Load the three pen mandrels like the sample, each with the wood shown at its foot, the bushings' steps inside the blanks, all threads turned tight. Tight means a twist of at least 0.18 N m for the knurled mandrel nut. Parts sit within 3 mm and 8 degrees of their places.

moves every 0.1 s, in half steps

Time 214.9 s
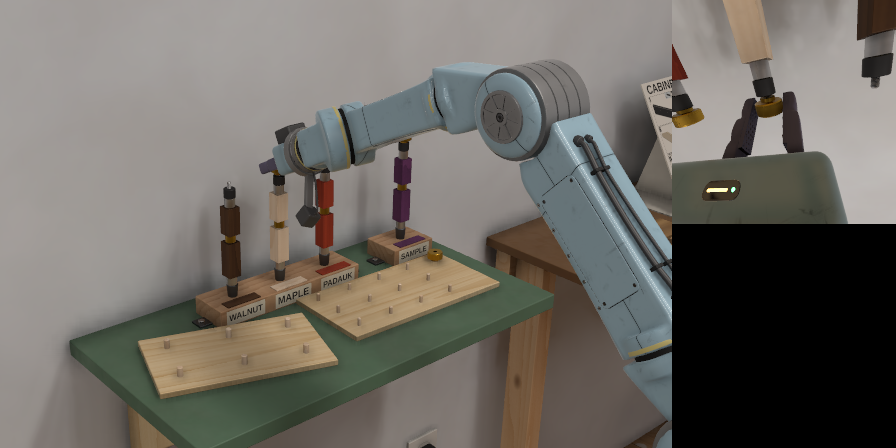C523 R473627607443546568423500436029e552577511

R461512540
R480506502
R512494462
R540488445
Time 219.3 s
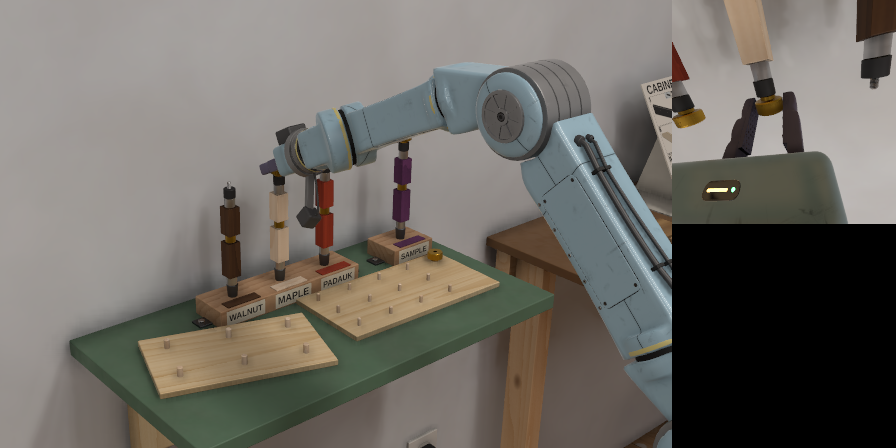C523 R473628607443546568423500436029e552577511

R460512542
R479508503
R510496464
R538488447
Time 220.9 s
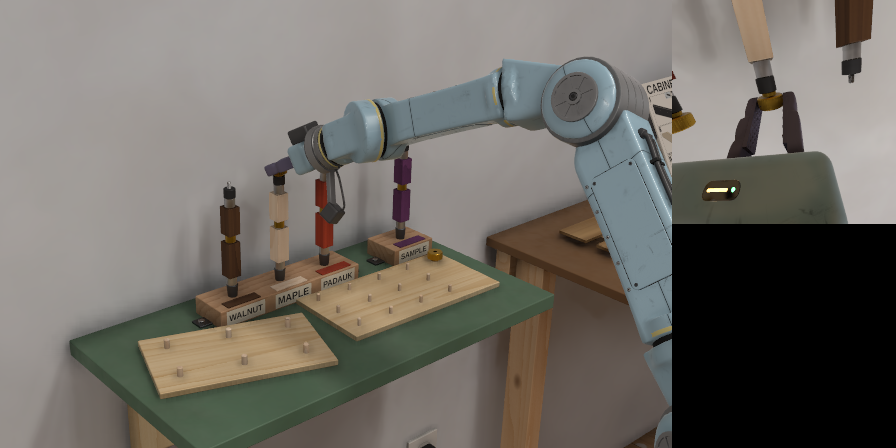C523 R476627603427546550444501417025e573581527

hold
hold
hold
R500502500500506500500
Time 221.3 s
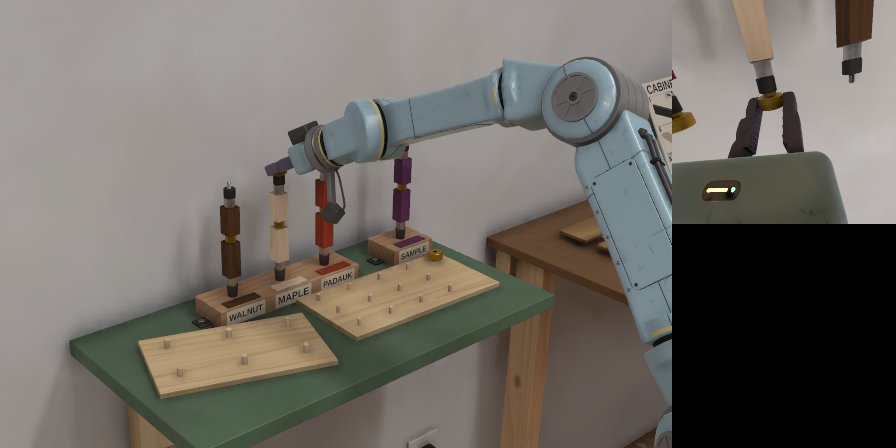C523 R476627603427546551443501418025e573581527

R499502501500518500500
R497502503500528500500
R498502504499530499500
R500502503499528499500
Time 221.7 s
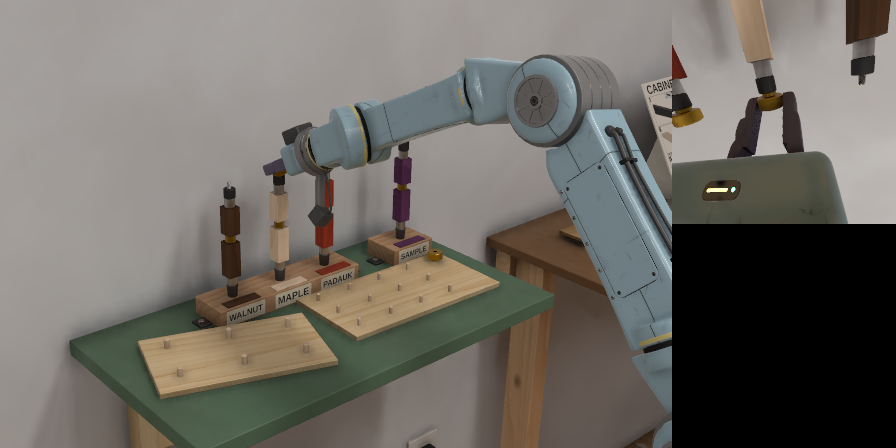C523 R475627603438547563429501430025e561576517

R500504503500528500500
R501504504500528500500
R501504504499528499500
R501504504497528500500
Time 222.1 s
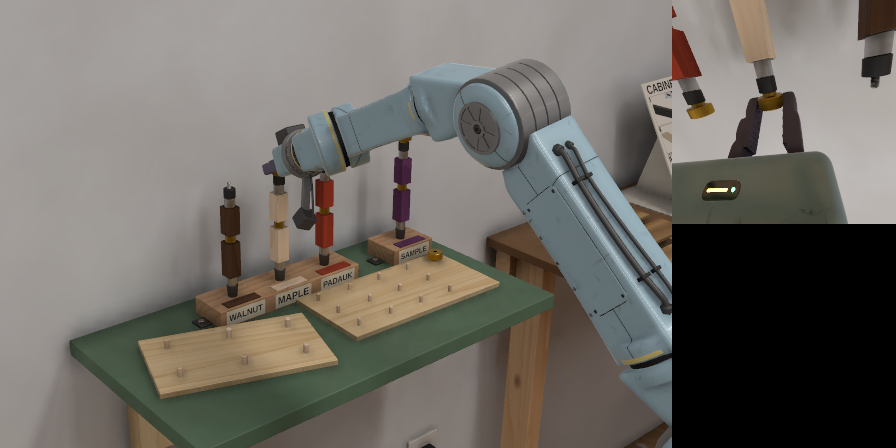C523 R475627604452547574416501445024e545576504

R501502504500530500500
R501502504500532500500
R501502504500534500500e423546451
R503502506500538500500
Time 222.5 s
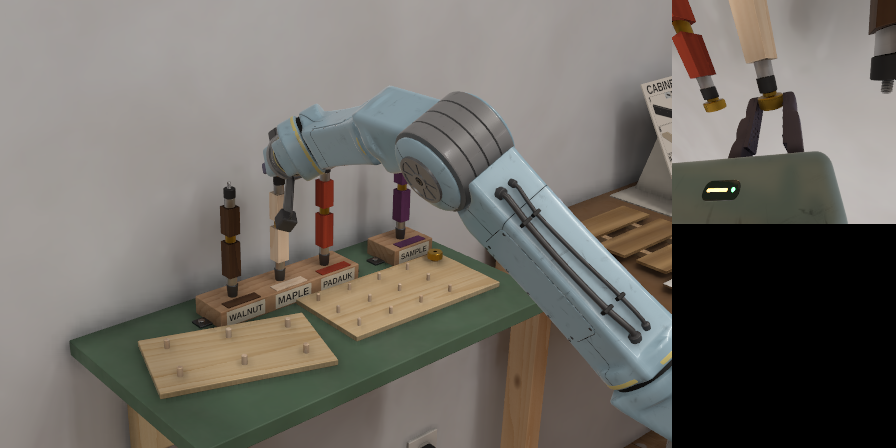C523 R475627605470547583406501466024e529583493

R503500506500540500500
R503500506501540501500
R503500506501540501500
R504500504500536500500
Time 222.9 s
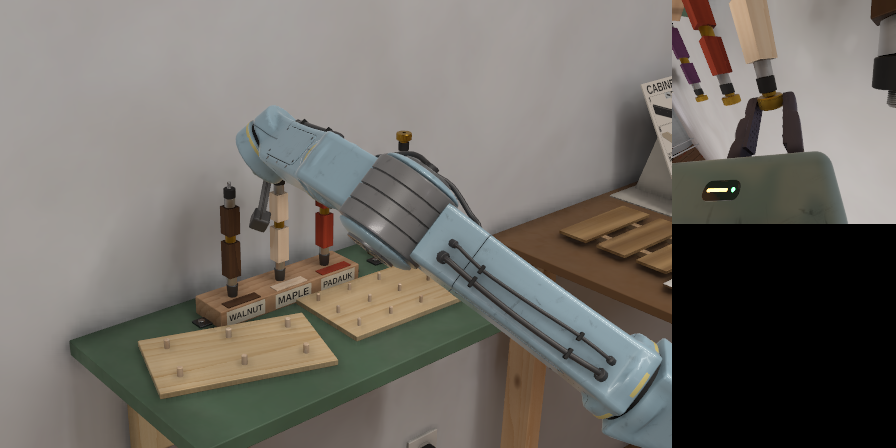C523 R476627605495546588400500494025e515598487

R503500503500522500500
hold
R501500501500502500500
hold
hold
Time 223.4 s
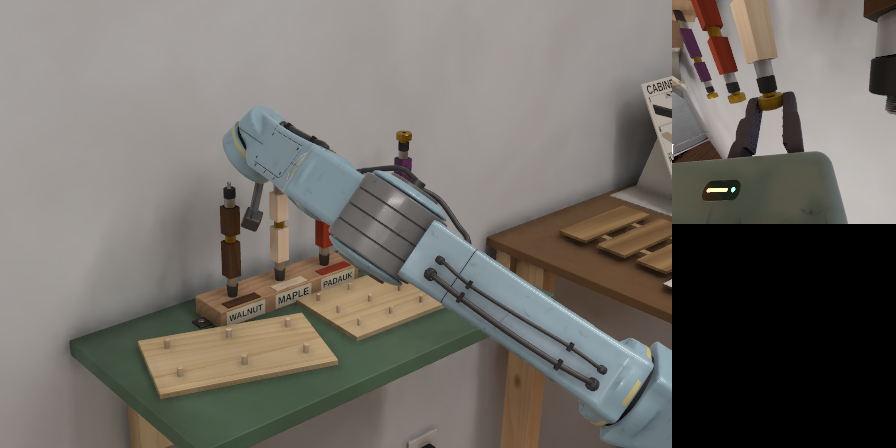C523 R476627606500547589400500500025e513602487

R500500500500500500510
hold
R499496496
R496494490
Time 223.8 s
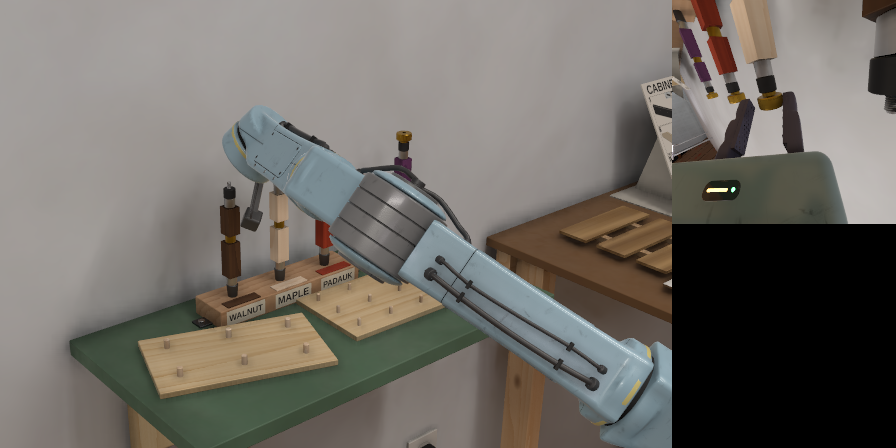C523 R476627605500547589400500500035e513602487

R499490469
R505490455499498499503
R540492475493488498500
R573500512489478499500
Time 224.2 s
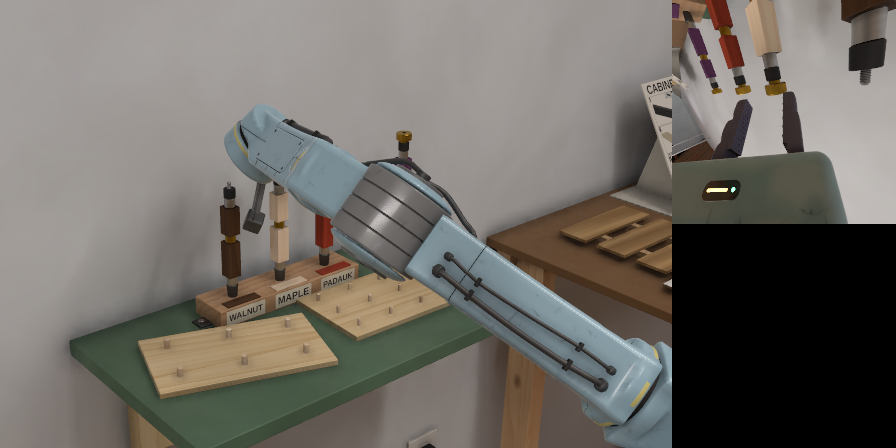C523 R478625599497548588400501496038e515595480

R591514539486474499500
R583528544485474498500
R576536545486474496500
R574536543487476498500
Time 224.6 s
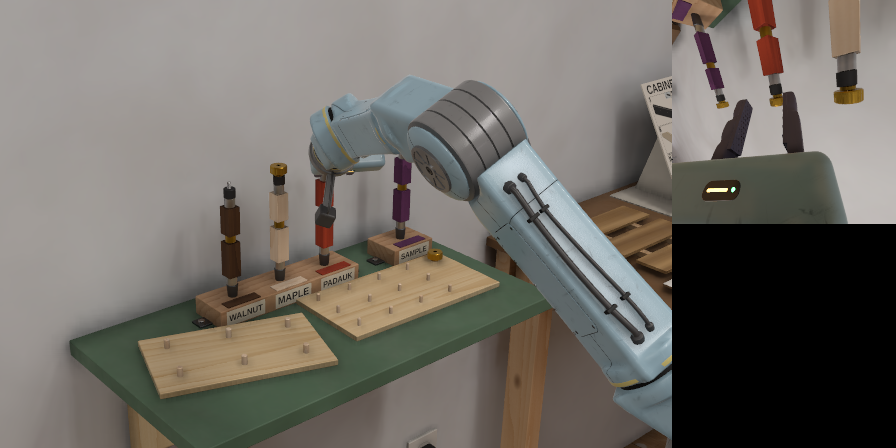C523 R497630608482557580403501477038e535579494

R567538542490478498500e588474574
R566538540490480498500e583486571
R563538537489480497500e583496571
R567538539490478495500e586504571
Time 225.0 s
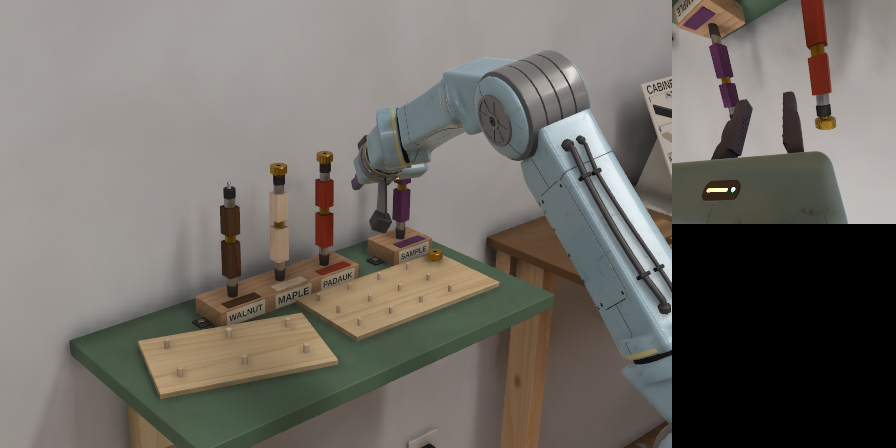C523 R511639616471564572407501462038e554575510

R570542542490478495500e586512571
R571550543489478494500e585522574
R573558545489476494500e585532574
R570564542489478494500e579542569
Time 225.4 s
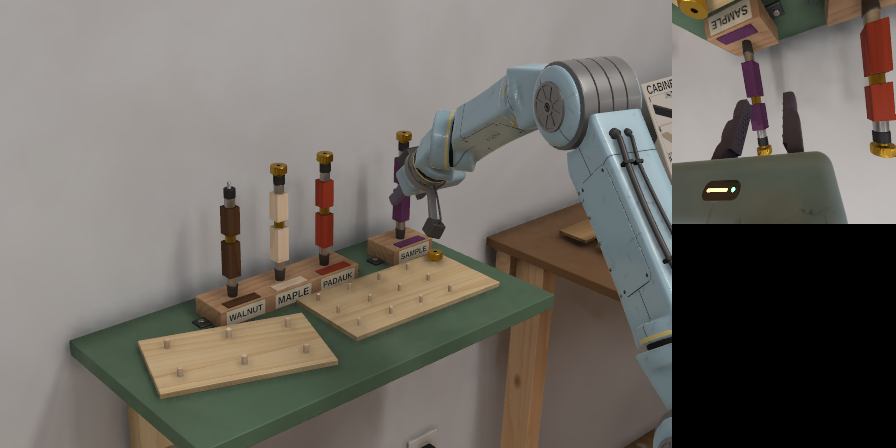C523 R527649626463570561415501447038e572580525

R567566539490480495500e568548563
R551554530493484495500e550542546
R533538519496488496500e531530531
R518524511
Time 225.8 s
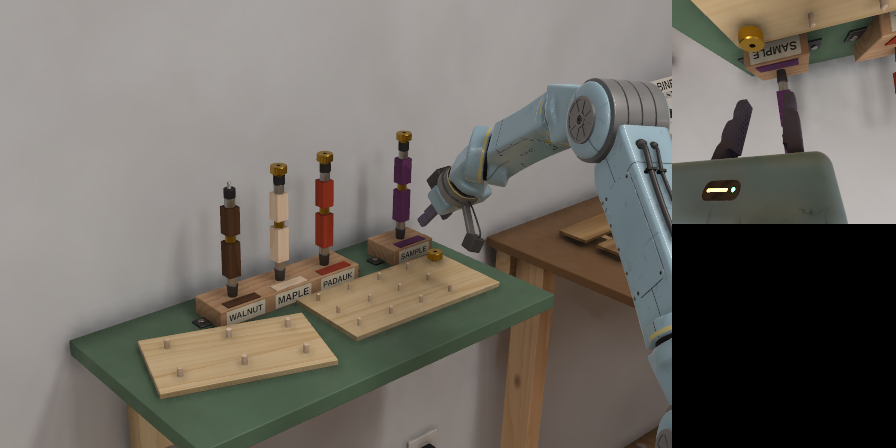C523 R538661632459575552422501437038e583589536

R510512505
R504504502500498500500
hold
hold
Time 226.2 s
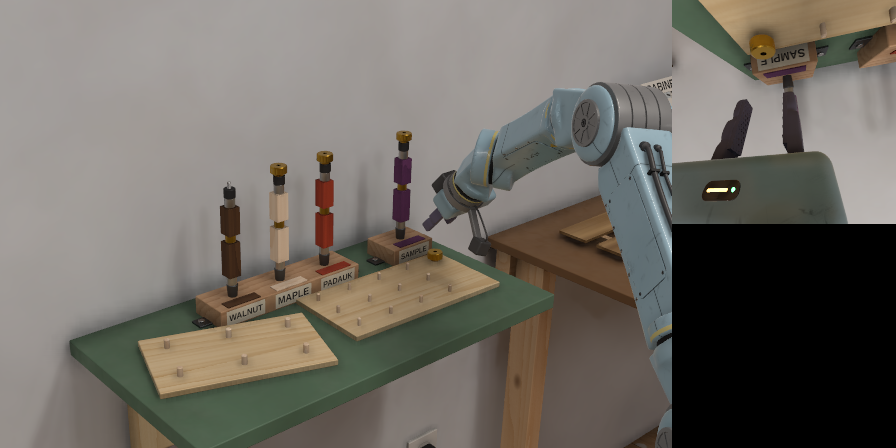C523 R540662633458575551423501436038e585590537

hold
R500514500
R500532500
R500546500
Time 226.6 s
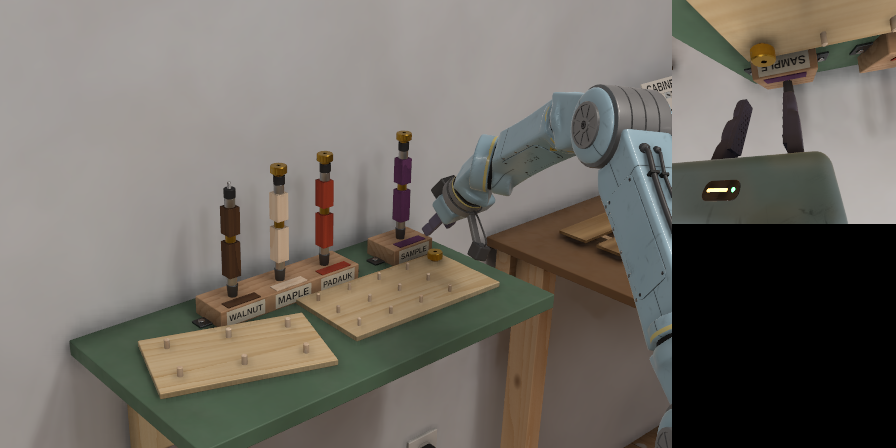C523 R540666633458575551423501436038e585591538

R500550500
R500546500
R501534501
R503518503
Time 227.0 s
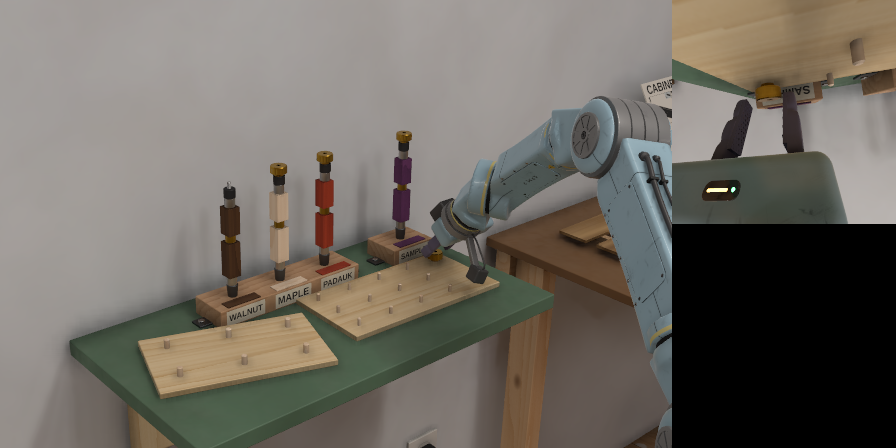C523 R540675633458575551423501436038e586596541

R503508503
hold
hold
R500500500500500500478
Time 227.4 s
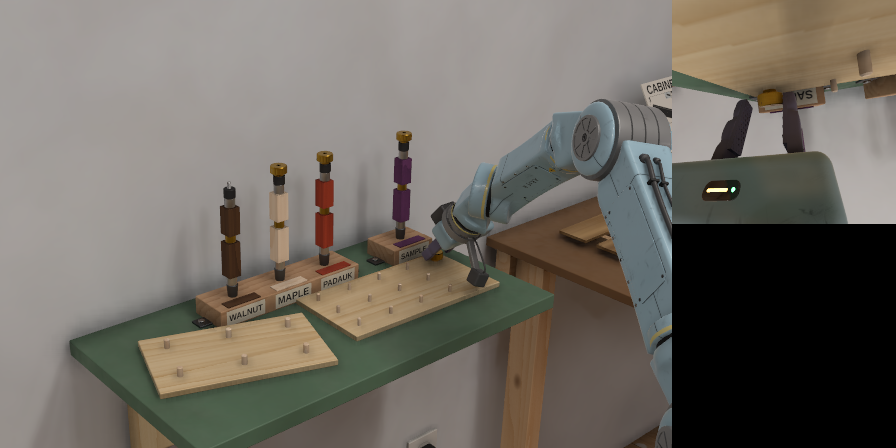C523 R540676634458575551423501436038e587597542

hold
hold
hold
hold
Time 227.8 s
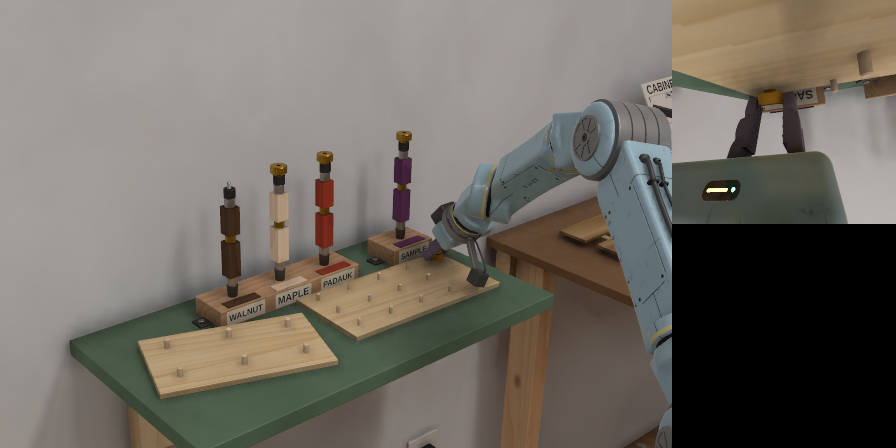C523 R540676634458575551423501436025e587597542

hold
R500498500
R500486500
R499470499
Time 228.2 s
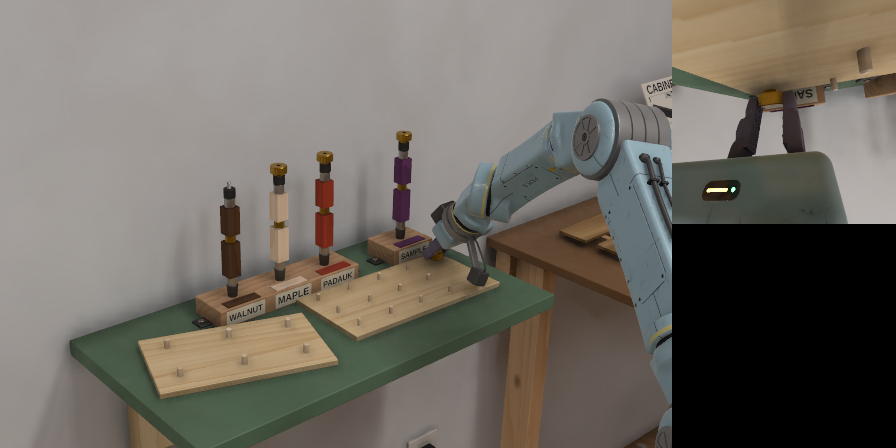C523 R540675634458575551423501436025e587596542

R493448493
R484430488500498500500
R462432473499494499500
R440442457499492499500
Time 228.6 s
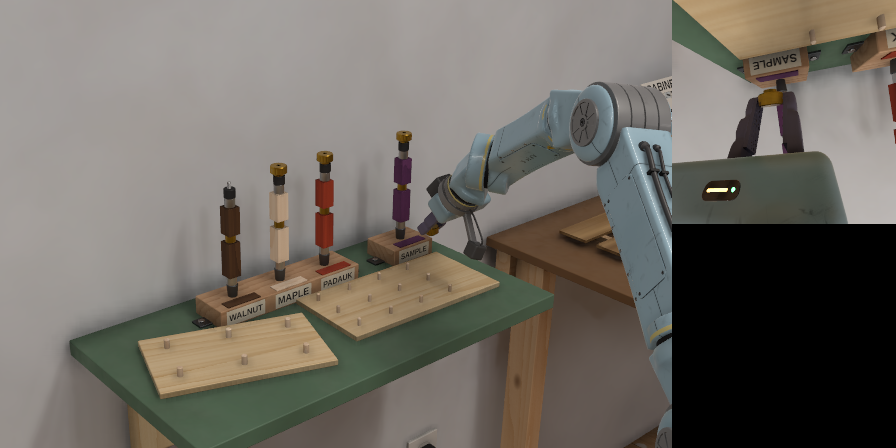C523 R536662630457575550425501434025e583589536

R428452447500490500500
R426454445501488501500
R425456447500488500500
R425458447500488500500
